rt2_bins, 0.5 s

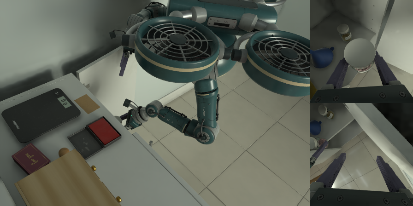R 321 -75 749, 20 23 -95, 10 -97 -21, 80. L 322 171 616, 72 -3 -70, -4 -100 0, 57. Camera 208 901 1556, -5 -69 -72, -99 -5 11

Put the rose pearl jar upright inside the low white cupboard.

0 128 128 128 128 128 128 0 137 135 104 128 128 133 106
